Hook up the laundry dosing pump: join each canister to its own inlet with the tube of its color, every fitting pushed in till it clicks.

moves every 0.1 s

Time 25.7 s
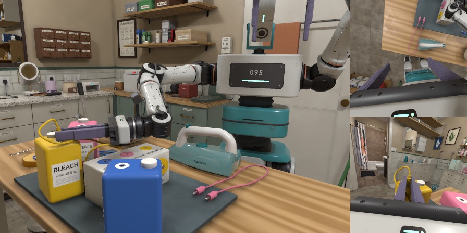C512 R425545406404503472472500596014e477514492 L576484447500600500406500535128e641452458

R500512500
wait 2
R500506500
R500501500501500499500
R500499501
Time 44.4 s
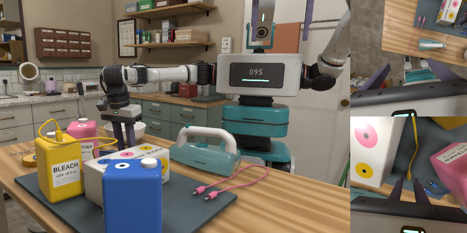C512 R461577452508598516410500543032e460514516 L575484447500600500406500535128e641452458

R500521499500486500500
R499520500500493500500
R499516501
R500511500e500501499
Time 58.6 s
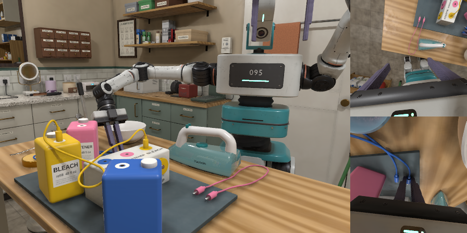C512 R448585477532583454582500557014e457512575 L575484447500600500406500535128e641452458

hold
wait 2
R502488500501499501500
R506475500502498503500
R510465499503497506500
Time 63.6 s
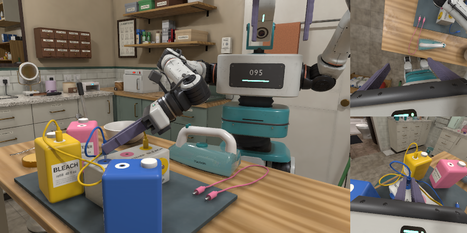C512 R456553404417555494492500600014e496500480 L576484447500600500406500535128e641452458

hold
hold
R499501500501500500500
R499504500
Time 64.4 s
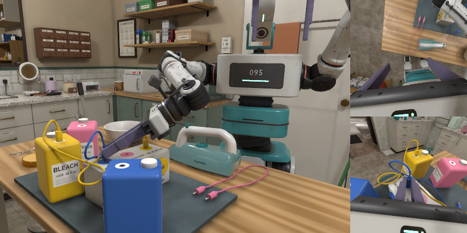C512 R456556404416554494492500600014e496502480 L576484447500600500406500535128e641452458

R500513500
R500514500
R500515500
R500512500
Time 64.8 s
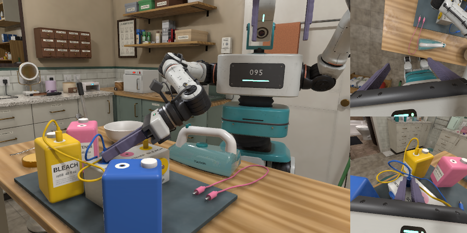C512 R456558404415553494493500600014e497504479 L576484448500600500406500535128e641452458

hold
hold
R500506500
R500501501
R500499501
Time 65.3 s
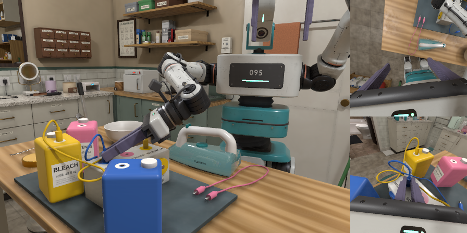C512 R456558404416554494492500600014e496504479 L575484447500600500406500535128e641452458

R500498501
hold
hold
R501498501500500500518
hold
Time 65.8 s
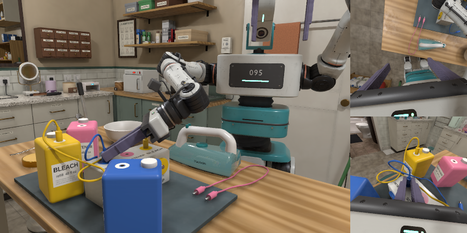C512 R456558404417555493492500600014e496503480 L575484447500600500406500535128e641452458

hold
hold
hold
hold
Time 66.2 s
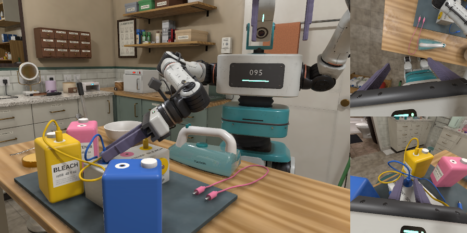C512 R456557404417555493492500600032e496503480 L575484447500600500406500535128e641452458

R503498500
R509494500
R516489500
R522485501
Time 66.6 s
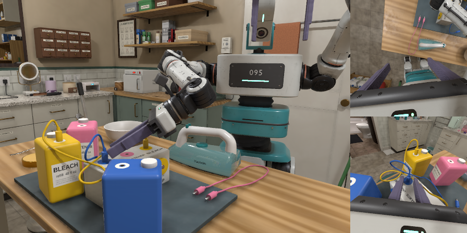C512 R461554404417555493492500600032e497502479 L575484447500600500406500535128e641452458

R523479508500501499500e505482500
R520473518501503497500
R507475531500506494500
R489484544500508490500
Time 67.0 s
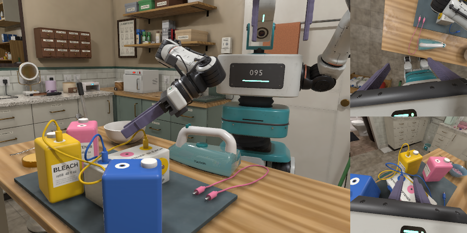C512 R467544414420560498497500600032e494492483 L576484447500600500406500535128e641452458

R478494551499508487500
R478501553498508485500
R488510551497508483500e458496544
R501522546496506482500
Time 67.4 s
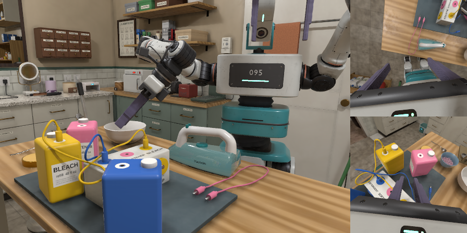C512 R460546436436577502508504600032e474488501 L575484447500600500406500535128e641452458

R507529545497505485500
R505530548499506490500
R501530549501507495500
R497530550504507498500
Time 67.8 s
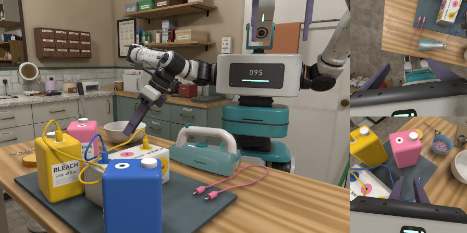C512 R461559457446584506516504599032e462494517 L575484447500600500406500535128e641452458

R495531543504507500500e489510521
R495531530503505501500
R497528517503503501500
R499522508
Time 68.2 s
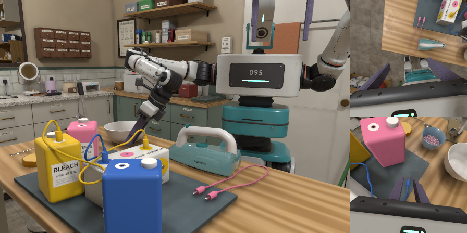C512 R459571468445583513522500597032e458498523 L575484447500600500406500535128e641452458

R500513502
R500505500500501500500
R500501500
hold
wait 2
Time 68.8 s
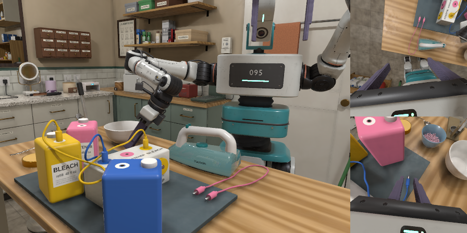C512 R459573468445583513523500597032e458500522 L575484447500600500406500535128e641452458

R500509500
R499517501500499500500
R499521501
R500520500
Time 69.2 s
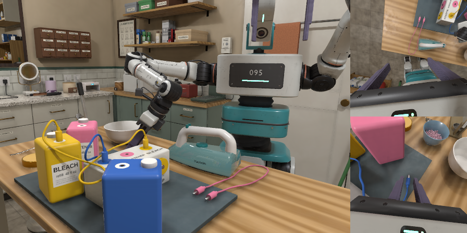C512 R459579469445583513523500597032e458502522 L575484447500600500406500535128e641452458

R500516500
R500511500
R500506500
hold
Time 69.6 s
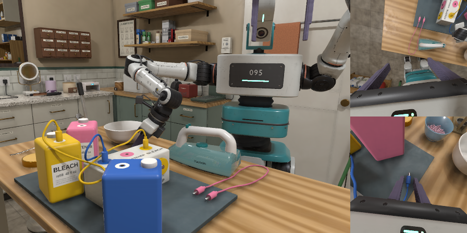C512 R459585469445583513523500597032e458505520 L575484447500600500406500535128e641452458

hold
R500500500500500500468
hold
hold
hold
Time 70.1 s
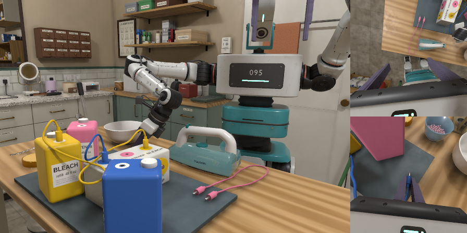C512 R459585469445583513523500597015e458505520 L575484447500600500406500535128e641452458

hold
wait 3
R500489500
R500477498499501499500
R500464492496504497500
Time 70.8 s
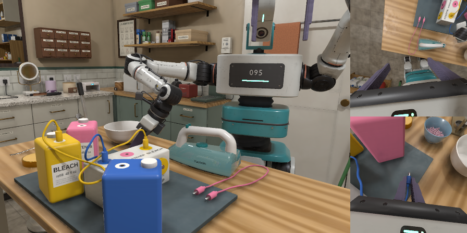C512 R459580468446583512523500597015e458503522 L575484447500600500406500535128e641452458

R499457484493507495500e500482508
R498456474489509492500e502482504
R497460466486511491500e503486500
R498465461484513490500
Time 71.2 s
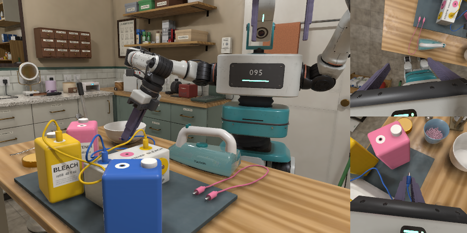C512 R458561458457590506536512592015e459496523 L575484447500600500406500535128e641452458

R499469459483514490500
R502469457483514490500
R507468456484513490500
R512466457485511491500
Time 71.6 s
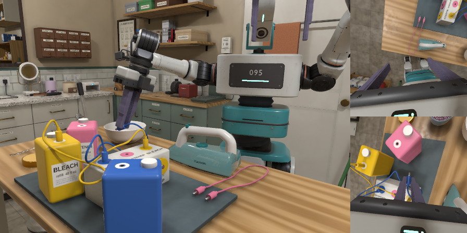C512 R460547439472596491558524578015e462493518 L575484447500600500406500535128e641452458

R515465459486509493500e512487483
R518463460487508494500e514486483
R520461461487507495500e516485482
R522461461487506494500
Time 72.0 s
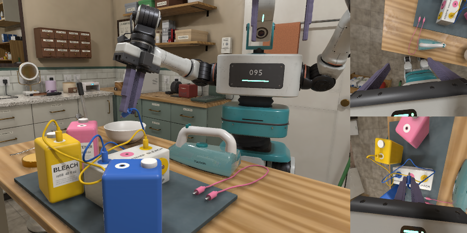C512 R468532423480595477570530565015e468487509 L575484447500600500406500535128e641452458

R523459459486506494500
R524464460487506494500
R524468459486505493500
R523472457485505492500
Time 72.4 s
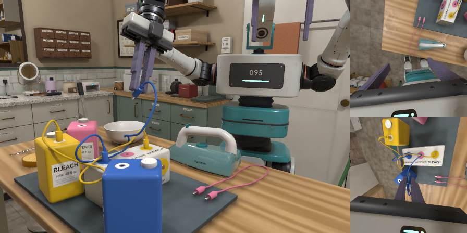C512 R478516404487591460578534552015e477483501 L576484447500600500406500535128e641452458

R521477455484506490500
R516485455483506488500e510503486
R508494455482507486500e502509492
R498507459482507484500
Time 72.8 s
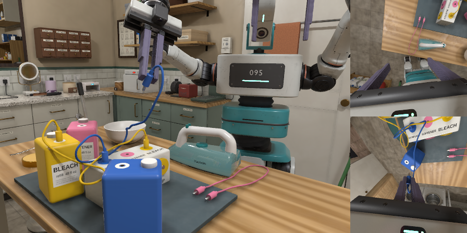C512 R486509385498580440589529536015e483484495 L576484447500600500406500535128e641452458

R490520464483507482500
R484532468485507482500
R481539471486506482500
R482545478489504485500
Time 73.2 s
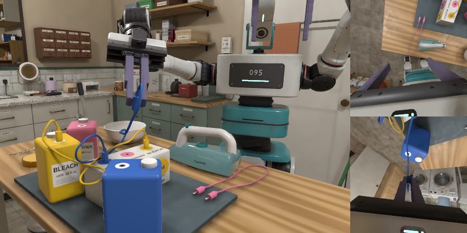C512 R481518372509566425597513523015e477499494 L575484447500600500406500535128e641452458

R483547487492503489500
R488541496496502494500
R492531502498501498500e492516506
R497517503e495505505 Le500499502
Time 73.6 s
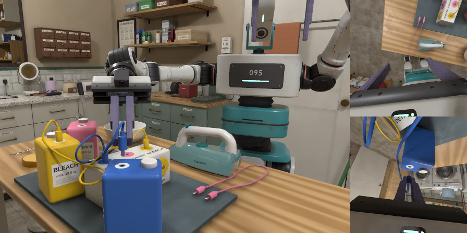C512 R475538367515556419598500518015e474511496 L575484447500600500406500535128e641452458

R498505502e498501501
Le501498500
R500500500501500500500
hold
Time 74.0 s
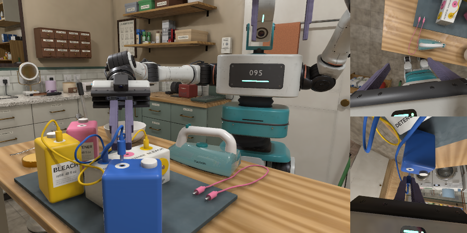C512 R474539367515557419598500518015e473510496 L575484447500600500406500535128e641451459

hold
hold
hold
R500503501
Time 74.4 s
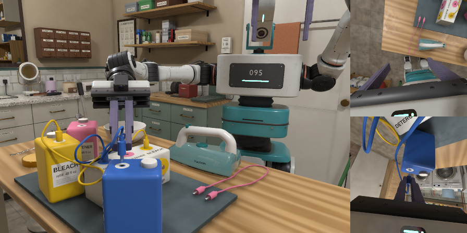C512 R475540367515557419598500518015e473511496 L575484447500600500406500535128e641452459

R500506502499500499500
R499507501
R499507500
R500508500
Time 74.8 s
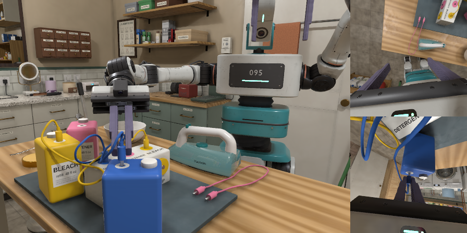C512 R474543368515556418598499518015e472512497 L575484447500600500406500535128e641452459

R500509500
R500511500
R500514500
R500514500
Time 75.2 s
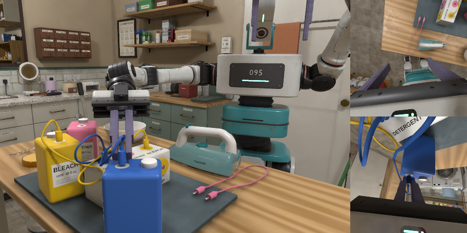C512 R474544368515554418598499518015e472514498 L576484448500600500406500535128e641452459

R500516500
R500515500
hold
hold
R500506500
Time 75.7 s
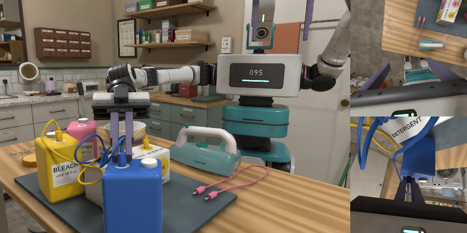C512 R474546368515554417598500518015e472515498 L576484448500600500406500535128e641452459

R500501500
R500499501
R500498501
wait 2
R500498501500500500517
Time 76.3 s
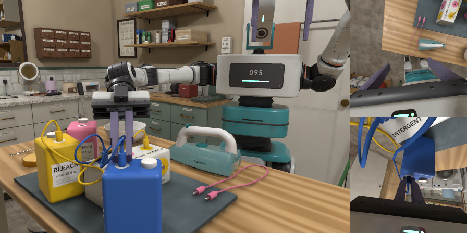C512 R474546368515556419598499518015e472514497 L575484447500600500406500535128e641452459

hold
hold
hold
hold
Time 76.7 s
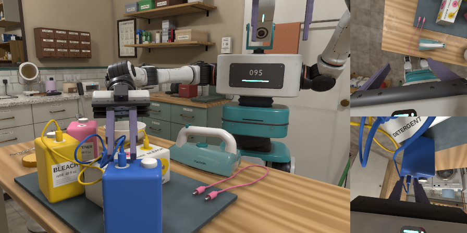C512 R474545368515556419598500518032e472514497 L575484447500600500406500535128e641452459

hold
R500498503
R499494509
R497489516
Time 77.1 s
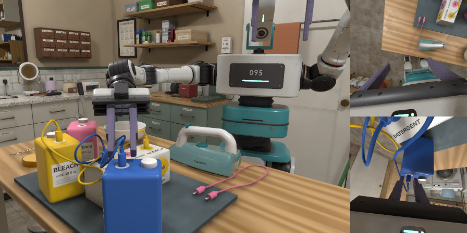C512 R474543371515556418598500518032e470514499 L575484447500600500406500535128e641452459

R496484521
R498483526502501500500
R503485530506503498500
R511497528510506496500
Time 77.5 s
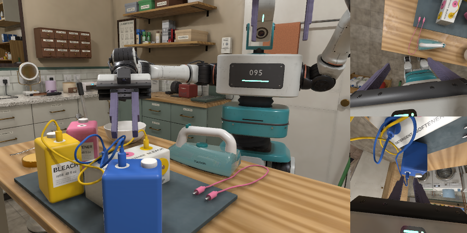C512 R474537382513560421599497514032e464509509 L575484447500600500406500535128e641452459

R521514520513510495500
R527526514514512495500
R529527512514513495500
R529526513515514495500
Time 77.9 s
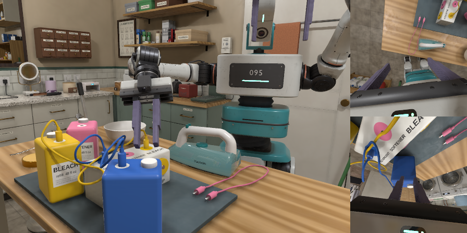C512 R486547389504575434599489494032e465506508 L575484447500600500406500535128e641452459

R531523515514514495500
R533521517513515495500e513490483
R533520519513516495500
R534517520513517496500
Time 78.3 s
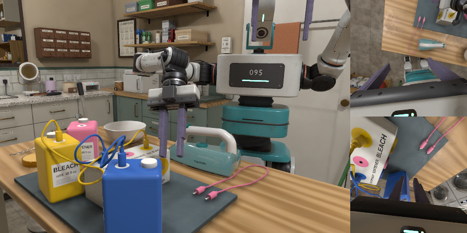C512 R500556397496586450594486468032e470502501 L575484447500600500406500535128e641451459

R534516522513517498500
R532514522512518500500
R531514523512519501500
R527519521511518501500e525495479
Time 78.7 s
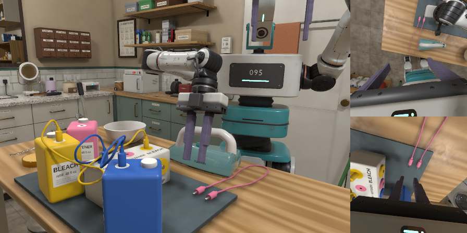C512 R514563407484594469581494442032e480500491 L575484447500600500406500535128e641451459

R519527516508514502500
R510528509505508501500
R503523503503504500500
R500513500
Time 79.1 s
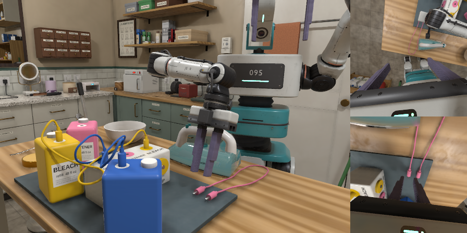C512 R517573411479595478574500432032e486502486 L575484447500600500406500535128e641452459

R500505500
R500501500
hold
hold
R500508500
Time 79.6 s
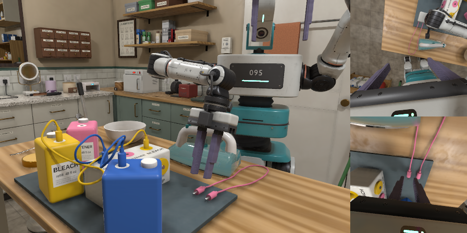C512 R517574411479595477574500433032e486503486 L575484447500600500406500535128e641452459

R500517500
R500521501
R500520500
R500516500
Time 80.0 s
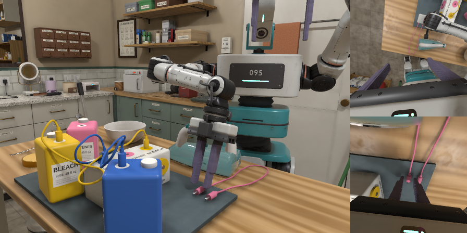C512 R517582411480595477574500433032e486507485 L575484447500600500406500535128e641452459

R500511500
R500505500
hold
hold
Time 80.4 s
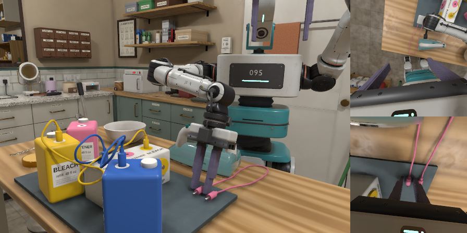C512 R517585411479595477574500433032e486509485 L575484447500600500406500535128e641452459

hold
R500501500500500500468
hold
R500500500
hold
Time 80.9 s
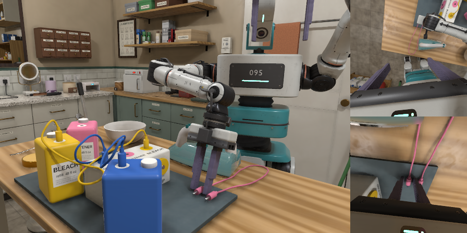C512 R517585411479595477574500433021e486509485 L575484447500600500406500535128e641452459

hold
hold
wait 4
R498484500502496502500
R496468500504492504500e505480498
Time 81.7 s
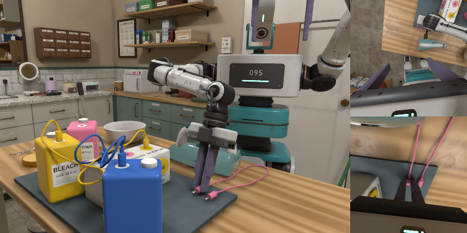C512 R517583411479595478576502435014e486508485 L575484447500600500406500535128e641452459

R494463500507488507500
R491466500509484509500
R490473500511480509500
R489479501513478510500
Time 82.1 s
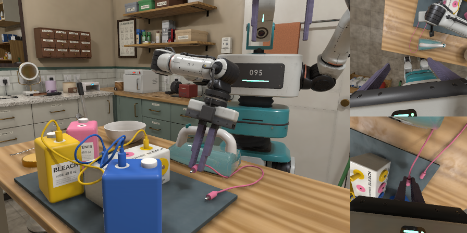C512 R513568411472595484588518456014e490499484 L575484447500600500406500535128e641452459

R488483501515475512500
R488486501516473512500
R487488501517472513500
R486489501518472513500e518491493
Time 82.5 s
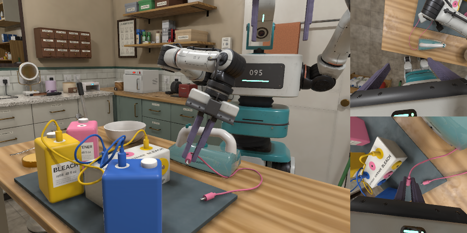C512 R508562411460591493592540499014e497496481 L575484447500600500406500535128e641452459

R485489501519472513500
R484488502519473514500
R482488502519474514500
R481487501518475514500
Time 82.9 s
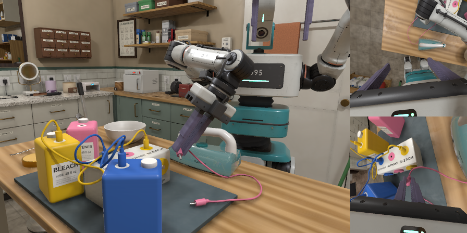C512 R501557412443582498572551547014e503494479 L575484447500600500406500535128e641451459

R479487501519476514500
R479488501519478515500
R478491502520480515500
R478494503520481516500e505495500
